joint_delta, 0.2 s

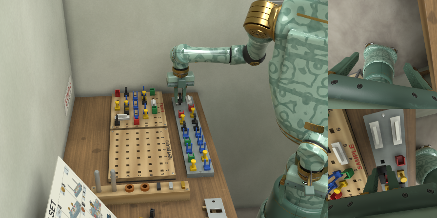R joints -43 10 70 102 81 -110 118, -44 -586 880, 0 -1 -100, -61 79 0, 21. L joints 14 -3 -35 102 65 -149 98, 346 43 899, 0 0 -100, 0 -100 0, 110. Torso joints 440. Base. Camera 1315 165 1774, -73 -45 -52, -52 85 0

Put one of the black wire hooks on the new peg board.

R476524486536542471464480 L500500500499500500500500 B500500500
